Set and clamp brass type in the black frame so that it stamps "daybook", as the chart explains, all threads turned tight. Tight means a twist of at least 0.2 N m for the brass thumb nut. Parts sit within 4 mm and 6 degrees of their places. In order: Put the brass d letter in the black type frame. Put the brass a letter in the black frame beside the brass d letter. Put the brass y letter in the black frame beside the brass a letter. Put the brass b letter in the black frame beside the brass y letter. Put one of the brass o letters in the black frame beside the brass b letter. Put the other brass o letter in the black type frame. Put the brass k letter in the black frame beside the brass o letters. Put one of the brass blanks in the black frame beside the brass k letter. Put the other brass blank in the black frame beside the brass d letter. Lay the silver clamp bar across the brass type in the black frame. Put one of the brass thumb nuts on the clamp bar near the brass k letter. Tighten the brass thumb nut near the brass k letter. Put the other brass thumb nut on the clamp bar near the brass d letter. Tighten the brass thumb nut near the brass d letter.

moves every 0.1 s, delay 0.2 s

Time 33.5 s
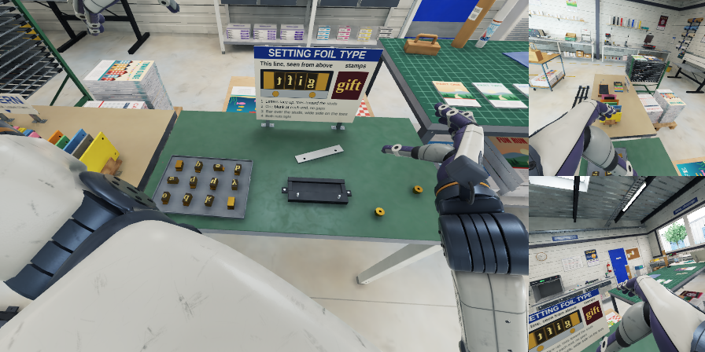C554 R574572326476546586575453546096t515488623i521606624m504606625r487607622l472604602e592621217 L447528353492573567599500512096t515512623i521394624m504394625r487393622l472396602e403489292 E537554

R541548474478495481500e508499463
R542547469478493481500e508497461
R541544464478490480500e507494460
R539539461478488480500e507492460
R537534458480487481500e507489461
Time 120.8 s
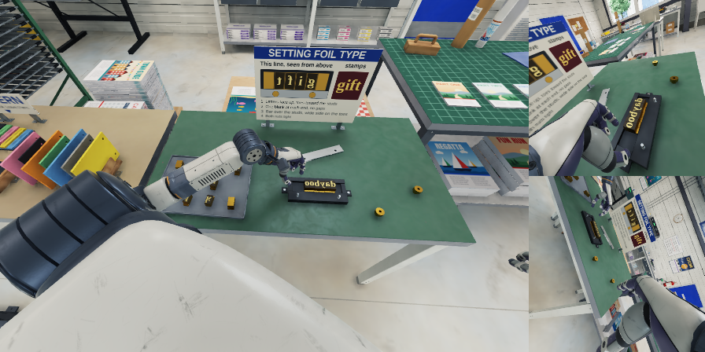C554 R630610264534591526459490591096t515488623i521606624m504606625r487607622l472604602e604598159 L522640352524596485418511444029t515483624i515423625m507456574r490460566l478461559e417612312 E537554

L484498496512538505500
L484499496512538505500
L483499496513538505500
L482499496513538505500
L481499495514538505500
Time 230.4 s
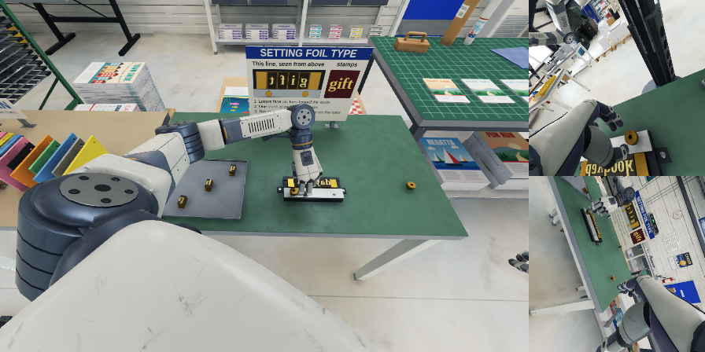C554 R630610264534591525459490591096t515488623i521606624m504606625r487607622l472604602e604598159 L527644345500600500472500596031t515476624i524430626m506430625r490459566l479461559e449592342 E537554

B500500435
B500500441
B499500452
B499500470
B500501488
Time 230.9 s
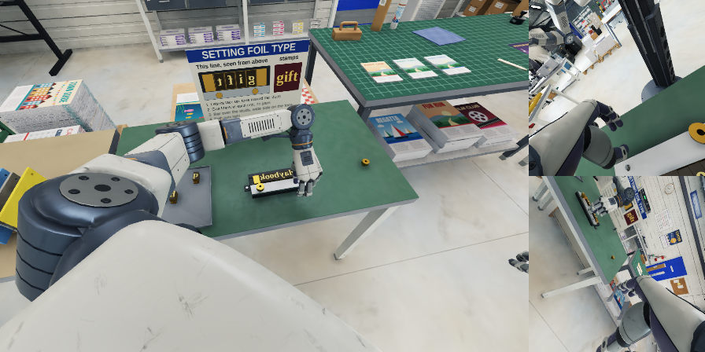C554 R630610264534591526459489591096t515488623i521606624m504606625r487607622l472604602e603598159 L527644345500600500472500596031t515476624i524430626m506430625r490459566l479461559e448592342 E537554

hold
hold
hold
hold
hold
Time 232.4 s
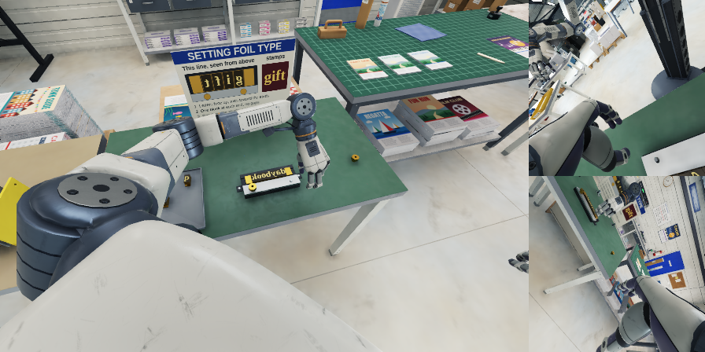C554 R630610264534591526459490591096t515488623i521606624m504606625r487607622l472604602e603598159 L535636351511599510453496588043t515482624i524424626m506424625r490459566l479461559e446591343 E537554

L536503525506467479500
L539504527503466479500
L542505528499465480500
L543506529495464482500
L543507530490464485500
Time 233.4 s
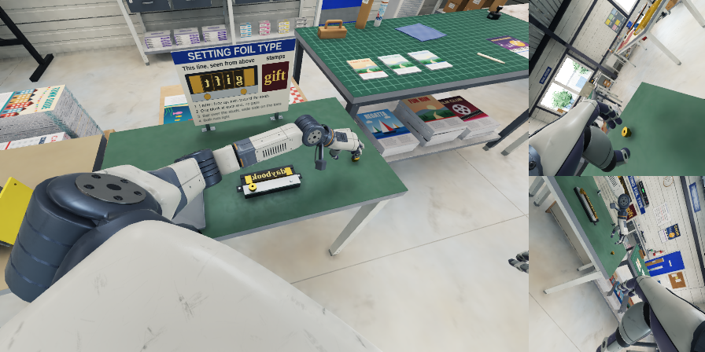C554 R630610264534591525459490591096t515488623i521606624m504606625r487607622l472604602e604598159 L575641379526593525406531484043t515482624i524424626m506424625r490459566l479461559e463608331 E537554

L526507517484472507500
L522507515486476508500
L517508512488480509500
L513508509490483509500
L509510506492486508500
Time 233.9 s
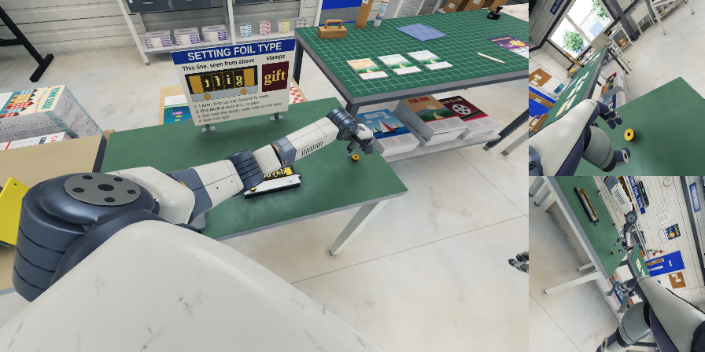C554 R630610264534591525459490591096t515488623i521606624m504606625r487607622l472604602e604598159 L585644386508599507419510442043t515482624i524424626m506424625r490459566l479461559e488603328 E537554

L507511504494490506500
L504512503497494504500
L502510501
L500506500
hold
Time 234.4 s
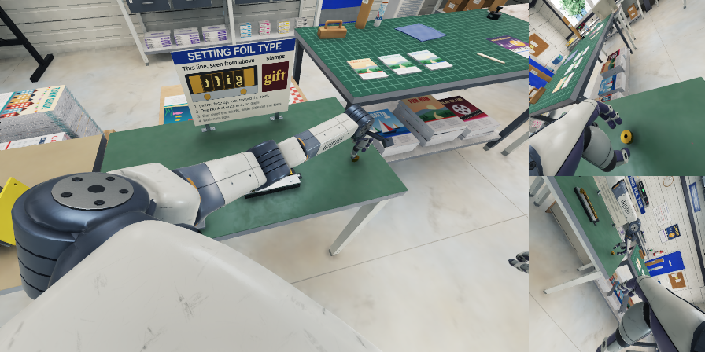C554 R630610264534591526459490591096t515488623i521606624m504606625r487607622l472604602e603598159 L587649387500600500426500432043t515482624i524424626m506424625r490459566l479461559e500596327 E537554

hold
L501504501
L502507502
L502510502
L502511501
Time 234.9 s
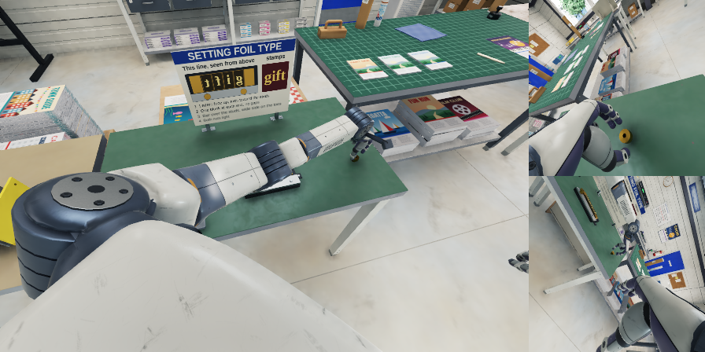C554 R630610264534591526459490591096t515488623i521606624m504606625r487607622l472604602e604598159 L588651388500600500426500432043t515482624i524424626m506424625r490459566l479461559e501595327 E537554

L501512500
L500511500
L500508500
L500505500
hold
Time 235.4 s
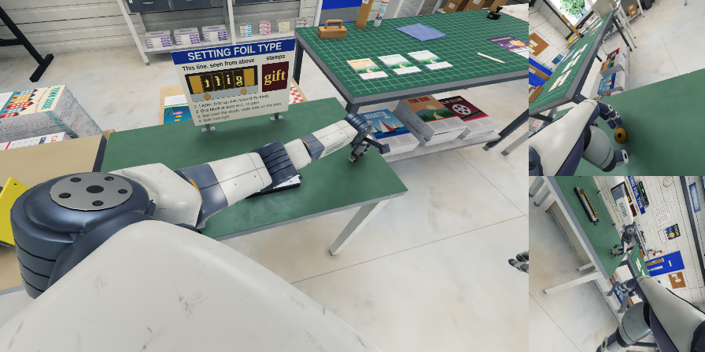C554 R630610264534591526459490591096t515488623i521606624m504606625r487607622l472604602e603598159 L588656388500600500426500432043t515482624i524424626m506424625r490459566l479461559e503594326 E537554

L500501500
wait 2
Lt500495500i500506500m500505500
hold
Li500506500m500505500
Lt500496500i500506500m500505500
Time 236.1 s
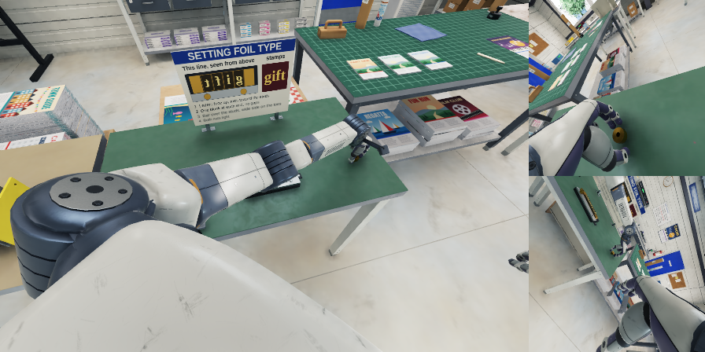C554 R630610264534591526459490591096t515488623i521606624m504606625r487607622l472604602e603598159 L588657388500600500426500432036t515479624i524429626m506428625r490459566l479461559e503594325 E537554

Li500506500m500505500
Lt500497500i500506500m500505500
Lt499497500i500506499m500505500
Lt499496500i500507499m500505500
Li500502500m500505500
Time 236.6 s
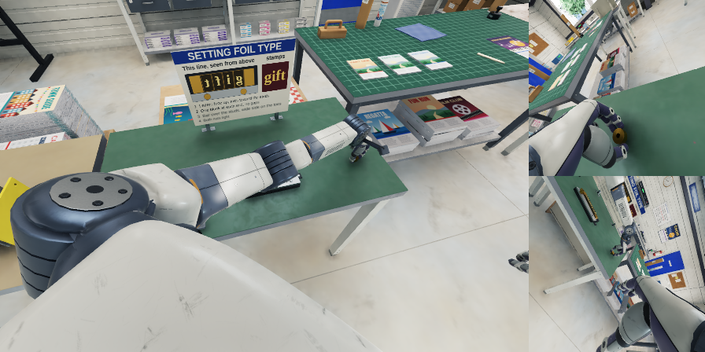C554 R630610264534591526459490591096t515488623i521606624m504606625r487607622l472604602e603598159 L588657388500600500426500432024t515474624i524437626m506435625r490459566l479461559e503594325 E537554

Lt500501500i499500500m500505500
Lt501495499i499503499m500502499
Lt501487497i499507498m500504498r500500497l500500498
Lt502482496i499508498m500505497
Lt501484496m500506497r500500497l501500497
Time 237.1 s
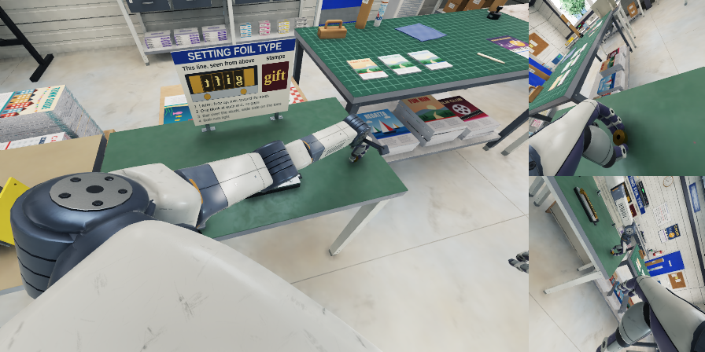C554 R630610264534591526459490591096t515488623i521606624m504606625r487607622l472604602e604598159 L588657388500600500426500432020t515474624i524439625m506438625r490459566l479461559e503594325 E537554

L500496500t501484496i498509497m500507497r500500497
L500488500l501499498
L496479499500499499500r500500497l500500498
L490470496501498498500r500500497l500500498
L480471491504494496500t502483495m499508497l500500498
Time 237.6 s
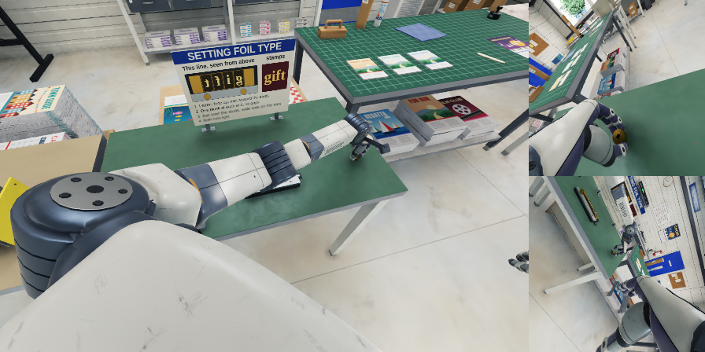C554 R630610264534591526459490591096t515488623i521606624m504606625r487607622l472604602e603598159 L588653388500600500427500432019t515473624i524439625m507438625r490459561l479460555e501595326 E537554

L471476486507490493500t502481495i498510497m499509497r500499497l500499498e449535499
L463484482509487490500t502479493i498511496m499510496l500499498
L454487478509483487500t502478493i498512496r500499498l500499498
L443489472509478484500r500499498
L434491468507474484500l500499499
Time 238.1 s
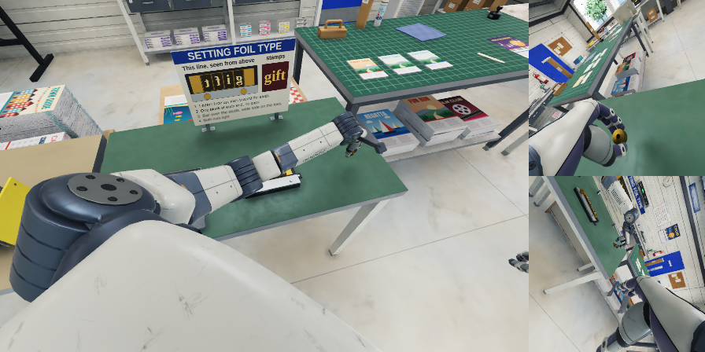C554 R630610264534591526459490591096t515488623i521606624m504606625r487607622l472604602e603598159 L571641380514598515444520420018t515472624i524439626m506438625r490459557l478459552e478612324 E537554

L430493467503472486500
L432495469497471491500
L437498472491471497500
L445500475487473502500e491511475
L452502479484475507500e502506485
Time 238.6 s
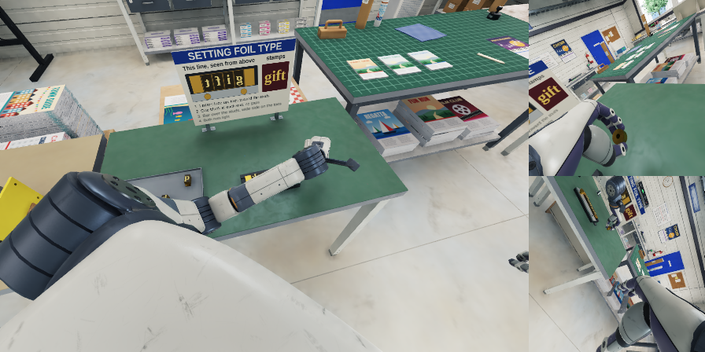C554 R630610264534591526459490591096t515488623i521606624m504606625r487607622l472604602e604598159 L543638367522595523485527405018t514472624i524439626m506438625r490458556l478458551e455628304 E537554

L463505484484479509500e511503494
L472507489485482510500
L481511492488486510500
L488514495491489509500
L494515497494493506500
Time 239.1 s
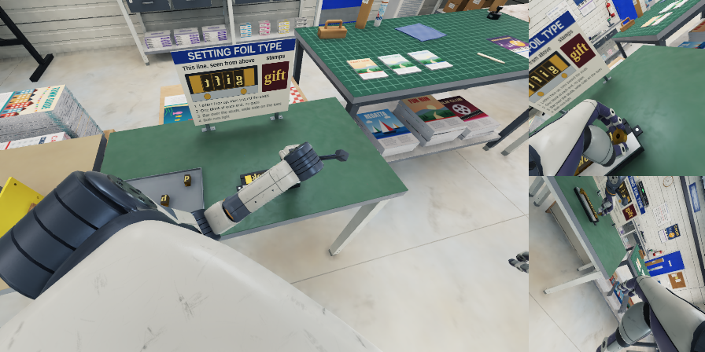C554 R630610264534591526459490591096t515488623i521606624m504606625r487607622l472604602e604598159 L524641358504600504518503402018t514472624i524439626m506438625r490458556l478458551e458630300 E537554

L497513499
L499508500
L499504500
L500501500
hold
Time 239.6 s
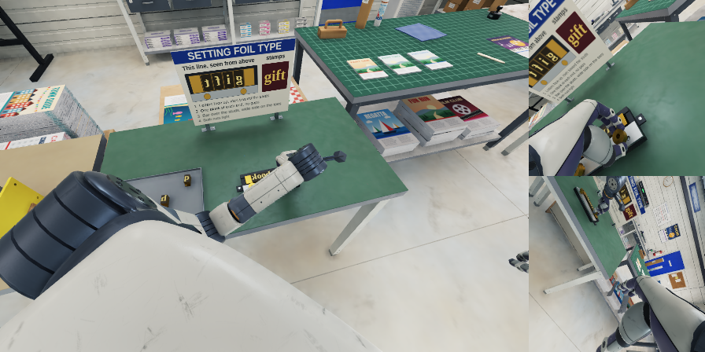C554 R630610264534591526459490591096t515488623i521606624m504606625r487607622l472604602e604598159 L523646358500600500522500403018t514472624i524439626m506438625r490458556l478458551e459630299 E537554

hold
hold
L501503502
L501506503
L501506503499500500500
L500505501
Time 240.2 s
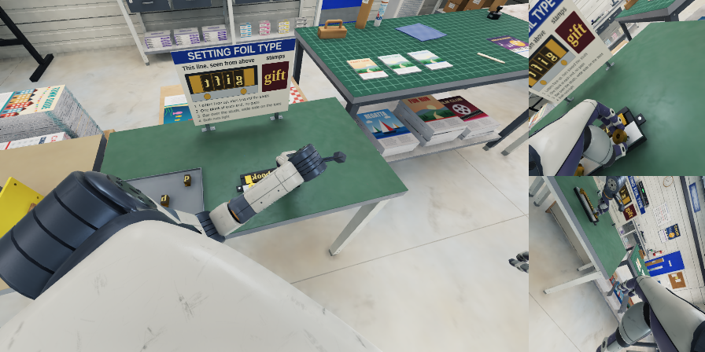C554 R630610264534591526459490591096t515488623i521606624m504606625r487607622l472604602e604598159 L523647358500600500522500402018t514472624i524439626m506438625r490458556l478458551e459630299 E537554

L500503500
hold
L500501500
L500501500
hold
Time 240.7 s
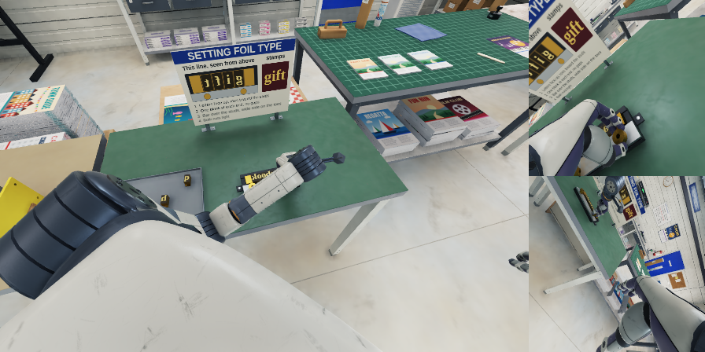C554 R630610264534591526459490591096t515488623i521606624m504606625r487607622l472604602e604598159 L523648358500600500522500402018t514472624i524439626m506438625r490458556l478458551e459630298 E537554

hold
L500500499501508500500
L500500498501518500500
L499500498500535500500
L499501498499548500500e446486518
L499501498500557500500
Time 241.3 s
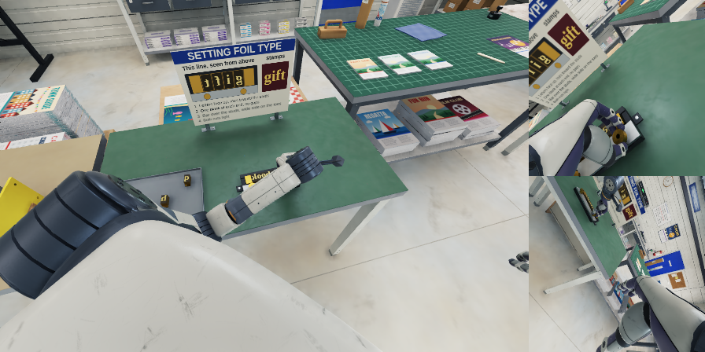C554 R630610264534591526459490591096t515488623i521606624m504606625r487607622l472604602e603598159 L523649358500600500500500400018t515472624i524439626m505438625r490458556l478458551e452630299 E537554

L498501499500559500500
L498501499499559499500
L498501499499559499500
L498500499499559499500t500480493i497513495r500499500
L498501500499558500500e490467535
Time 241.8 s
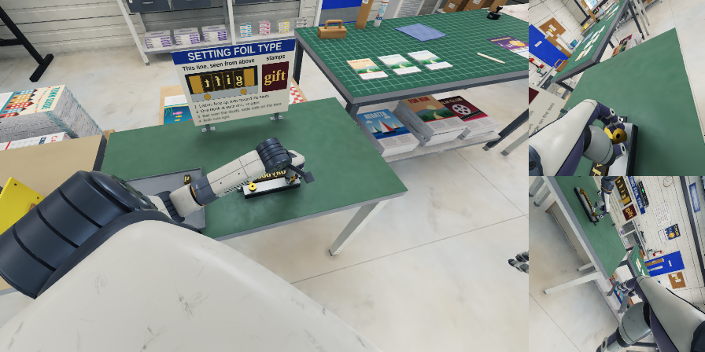C554 R630610264534591526459490591096t515488623i521606624m504606625r487607622l472604602e603598159 L523649358499600501424500435018t515471624i524439626m505438625r490458556l478458551e428616314 E537554

L498501501499558500500
L498500502499559500500
L498500502499559499500e532490525
L499501502499559499500
L499500502499560500500
